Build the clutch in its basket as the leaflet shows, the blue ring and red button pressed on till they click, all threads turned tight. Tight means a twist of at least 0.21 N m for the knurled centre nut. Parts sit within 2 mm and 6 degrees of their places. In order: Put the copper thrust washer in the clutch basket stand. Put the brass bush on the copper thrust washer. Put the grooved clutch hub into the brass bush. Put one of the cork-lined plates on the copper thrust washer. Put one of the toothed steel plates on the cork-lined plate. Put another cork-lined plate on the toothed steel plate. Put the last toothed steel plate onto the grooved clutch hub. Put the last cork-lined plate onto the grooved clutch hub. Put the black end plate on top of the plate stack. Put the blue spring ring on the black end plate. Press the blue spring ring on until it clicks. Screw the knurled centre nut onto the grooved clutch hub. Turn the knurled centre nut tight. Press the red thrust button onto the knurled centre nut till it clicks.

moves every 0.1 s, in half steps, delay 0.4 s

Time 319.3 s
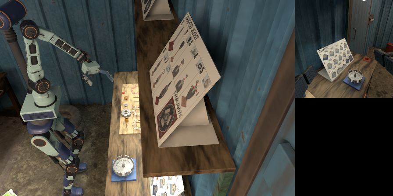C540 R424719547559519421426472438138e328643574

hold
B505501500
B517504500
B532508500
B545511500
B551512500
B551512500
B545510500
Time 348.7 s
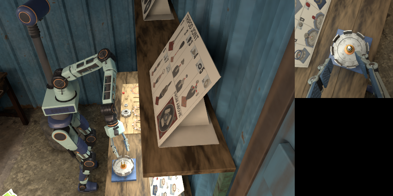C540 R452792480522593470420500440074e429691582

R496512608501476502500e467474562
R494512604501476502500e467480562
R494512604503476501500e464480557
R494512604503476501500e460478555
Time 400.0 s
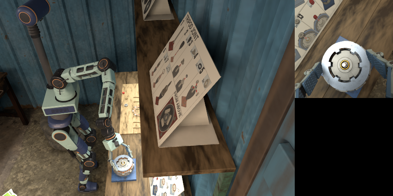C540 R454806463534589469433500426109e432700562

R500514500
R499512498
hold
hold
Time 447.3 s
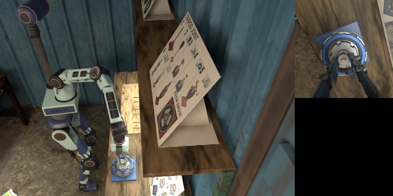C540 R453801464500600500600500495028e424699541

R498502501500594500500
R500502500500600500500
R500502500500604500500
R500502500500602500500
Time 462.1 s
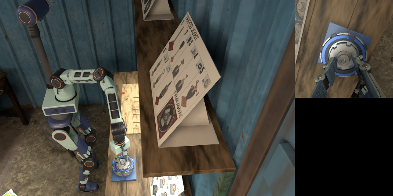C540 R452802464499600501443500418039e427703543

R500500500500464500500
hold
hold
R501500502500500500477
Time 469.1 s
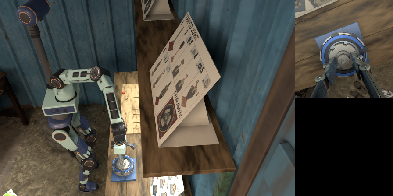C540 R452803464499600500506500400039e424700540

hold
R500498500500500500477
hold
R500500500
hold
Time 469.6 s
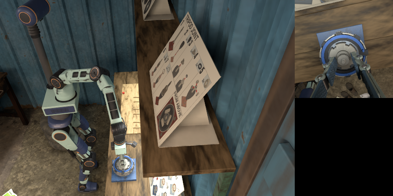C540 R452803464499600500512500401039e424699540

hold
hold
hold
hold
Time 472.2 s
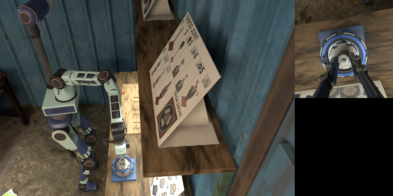C540 R453803464501600500505500600029e432714548

R497502499500588500500
R497502499500568500500
R497502499500538500500
R497502499500514500510
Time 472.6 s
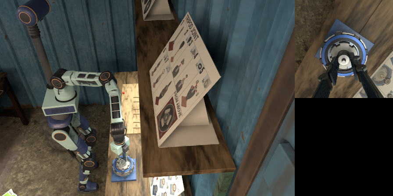C540 R453803464500600500577500564029e433718549

hold
hold
hold
hold
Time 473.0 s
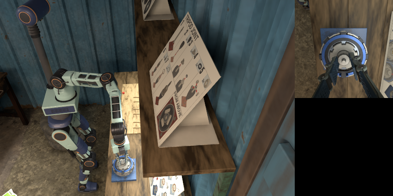C540 R453803464500600500596500528030e433719549

hold
R500498500500476500500
R500498500500450500500
R500500500500426500500
R500500500500406500500
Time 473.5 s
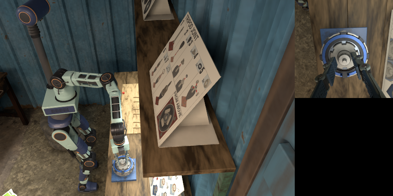C540 R452803464500600500596500528039e433719549

R500500500498400501500
R500500500498396501500
R500500500501396502500
R500500500501398502500
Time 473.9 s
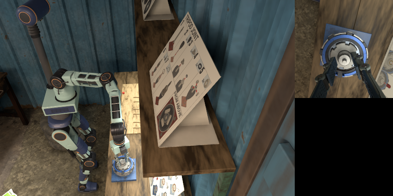C540 R452803464500600500576500565039e433717549

R500498500500398500500
R501500502500396500500e497492499
R499500498500398500500
R500500500500398500500
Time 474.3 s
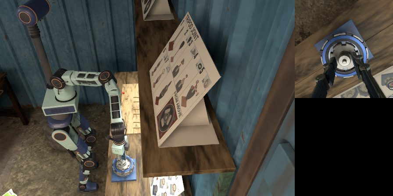C540 R452803464500600500498500600039e432714548

R500498500500398500500
R500500500500396500500
R502500499500398500500
R500500500500398500500
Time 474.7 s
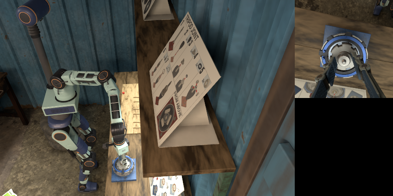C540 R452803464500600500429500570039e431711547

R498500501500398500500
R500500500500398500500
R500500500500398500500
R500498500500398500500
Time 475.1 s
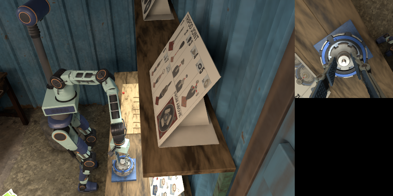C540 R452803464500600501400500509039e429708545

R500498500500400500500
R500500500500396500500
R500500500500398500500
R500500500500402500500
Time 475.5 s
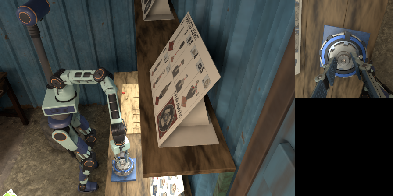C540 R452803464500600501422500437039e427704543

R500500500500416500500
R500500500500438500500
R500500500500466500500
hold
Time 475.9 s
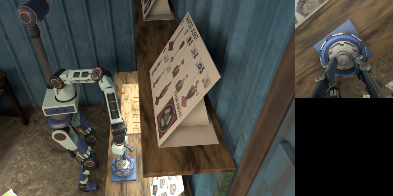C540 R452803464499600500498500400039e425701541

hold
R500500500500502500477
hold
hold
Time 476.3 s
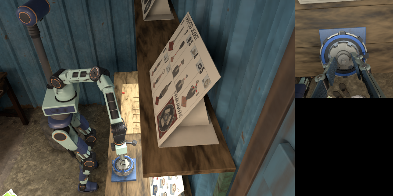C540 R452803464499600500528500404039e424699540

hold
hold
hold
hold
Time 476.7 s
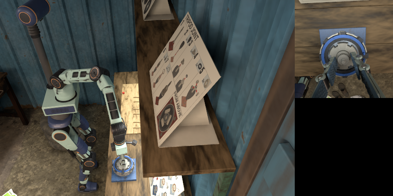C540 R452803464499600500527501404030e424699540

hold
R501500497500524500500
R501500497500554500500
R501500497500580500500
R501500497499598498500
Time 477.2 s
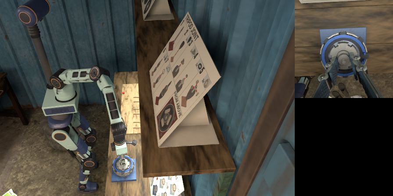C540 R452803464499600500527500404029e424699540

R501500497499606498500
R501500497500610500500
R501500497500612500500
R501500497500610500500
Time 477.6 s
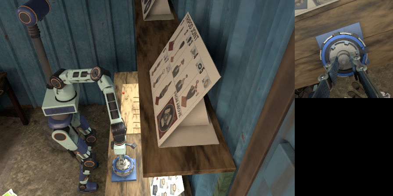C540 R452803464499600501482500402029e426702542

R499500496498608501500
R499500496498610501500
R499500496498610501500
R498500497498612501500
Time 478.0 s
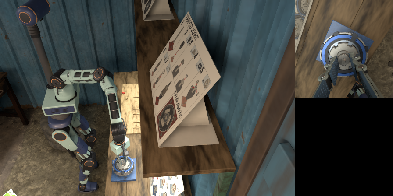C540 R452803464500600501416500446029e428706544

R498500497498610501500
R498500497500608500500
R498500497500612500500
R498500497498612501500
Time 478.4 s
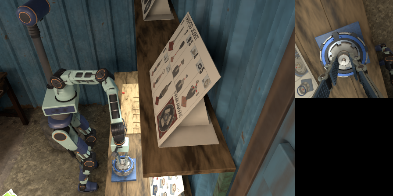C540 R453803464500600501406500535029e430710546

R498500497498608501500
R496500498500610500500
R496500498500610500500
R496500498500612500500
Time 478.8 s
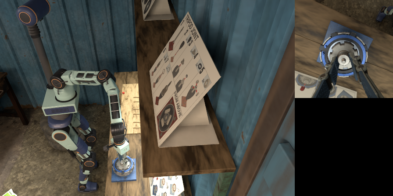C540 R453803464501600501452500587029e432713548

R496500498500608500500
R496500498500604500500
R497500499500590500500
R499500498500570500500
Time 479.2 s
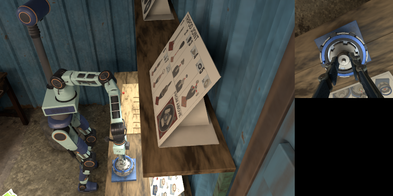C540 R453803464501600500541500591029e433716549

R499500498500540500500
hold
hold
R497500499500502500510
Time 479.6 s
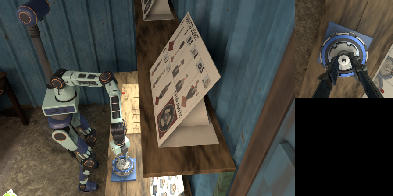C540 R453803464500600500585500553029e433718549

hold
hold
hold
hold
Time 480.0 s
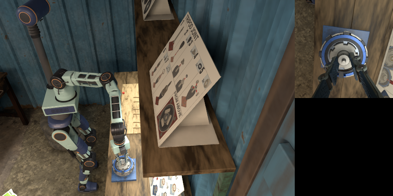C540 R453803464500600500590500543029e433718549

hold
R501480502e502500506
R500460507501496502495e500488512
R496450531501482502500
R494454552502470503500
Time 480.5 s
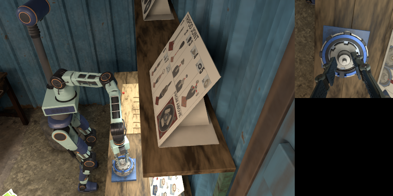C540 R452803464500600500591500542039e433718549

R494472571502460503500
R492496579503454505500
R494506585503452505500
R493506584503452505500
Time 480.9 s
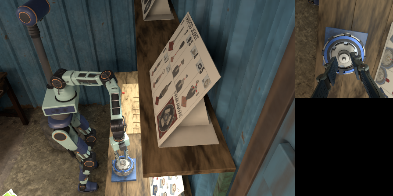C540 R452795468500600500586500550034e434712556

R491506585503452505500
R491508585504452507500
R493508584503452508500
R492506582502452506500
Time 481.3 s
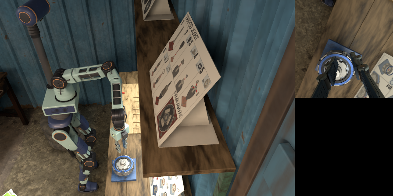C540 R450793488497600501561501580034e435707573

R493506584503452505500
R493506584503452505500e480488575
R492508582501452504500
R493506584499452506500
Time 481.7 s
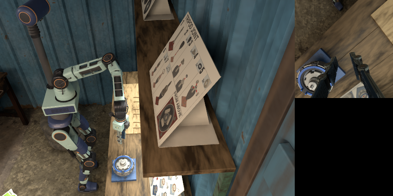C540 R449795506492600501528501596034e433703589

R491506585499452506500
R493508584501452504500
R494506583501452504500
R493506584499452506500
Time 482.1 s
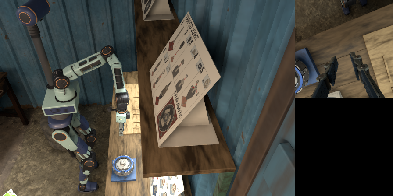C540 R447796525490599498491501600034e428699606

R492506582499454506500
R493508584499452506500
R492508582498452504500
R493506584498452504500e440490558
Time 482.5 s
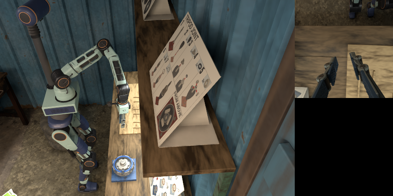C540 R446798543488599493456501590034e418695622

R494506583498454504500e440492554
R493506581497454502500e435492550
R493506584497452502500
R491506585497450502500
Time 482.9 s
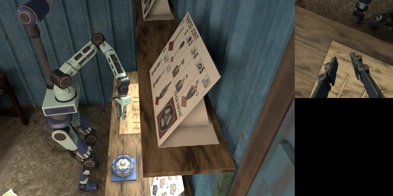C540 R445799559489599487429501571034e405692636

R494508585497452502500
R494508583496454501500
R493508584496452501500
R490506583494452502500
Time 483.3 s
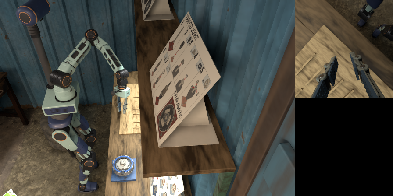C540 R443801580494598481407501536034e390690646

R493506581496452501500
R494506585496452501500
R494506585494452499500
R494506583495452496500
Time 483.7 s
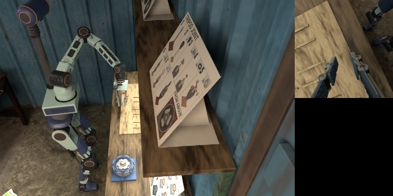C540 R442802598501597475400501501034e375690653

R493508584495452496500
R493508584495452496500
R493506584495454496500
R494506585495452496500
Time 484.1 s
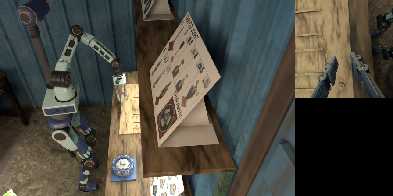C540 R441803614510596473405501469034e361689656

R493508584495452496500
R493510581495454496500
R495524573495458496500
R494538564497464495500
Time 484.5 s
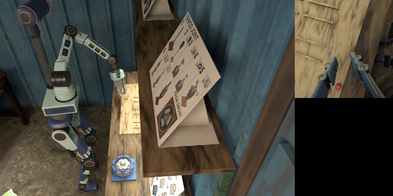C540 R440805632522594475422501437034e350690658

R497544535498478497500
R499536513
R499522503
hold
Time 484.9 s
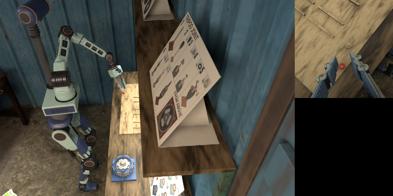C540 R439809649532592480448500415034e344693659

R500500500
hold
R502502499
R499512496
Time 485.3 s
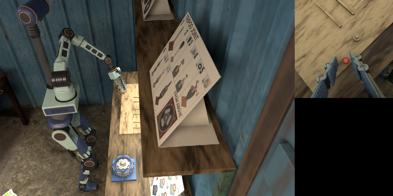C540 R438815653534592481453500412034e345696660

R501524494
R502528496
R499526498
R499516498
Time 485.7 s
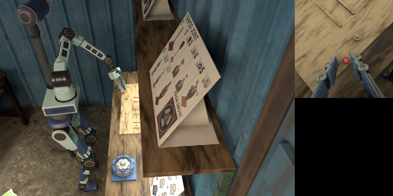C540 R438817652534592481453500412034e346696660

R500504500503500501500
hold
R500500500500500500466
hold
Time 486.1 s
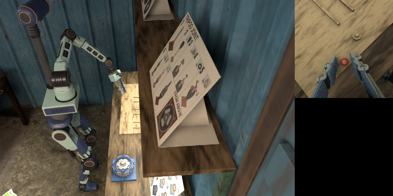C540 R439822651534592481453500412034e348699662

hold
hold
hold
hold
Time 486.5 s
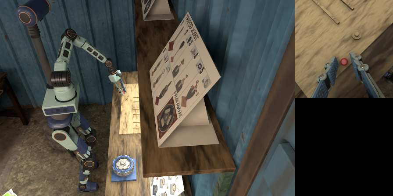C540 R439822651534592482453500412024e349698661

hold
hold
R500480500
R501460497
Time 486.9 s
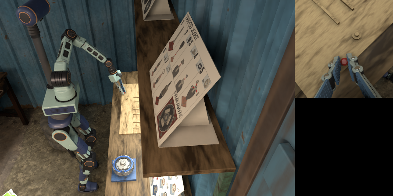C540 R439822651534592482453500412018e349698661

R500446486
R504442469501502502500
R505456439501506502500
R509474412499508503500
R511484397499508503500
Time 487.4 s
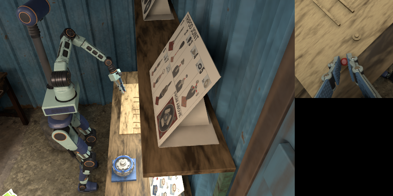C540 R439814650534592482453501412018e346693659

R510486395501510504500
R509486394502510503500e567446453
R509488394501510502500e570448447
R509488394499508503500
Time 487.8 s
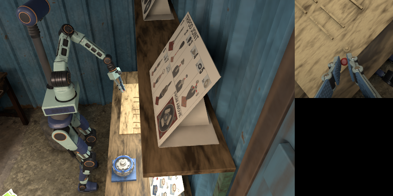C540 R440807636532593482449501414018e353682653

R509488394499508503500
R510486391501510502500
R509488394501510502500
R510488391499510503500
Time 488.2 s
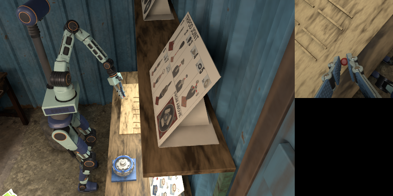C540 R441805613529594481444501417018e368670641

R509488394498510501500
R509486394498510501500
R509486394500508500500
R509488394500508500500
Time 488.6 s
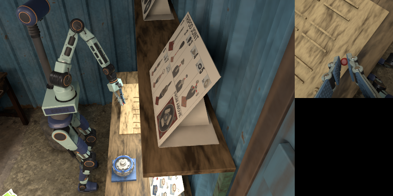C540 R443802589526595481438501421018e382662624

R508488392499510498500
R511488392497510499500
R509486394497510499500e526498437
R508486392497510499500e523500437
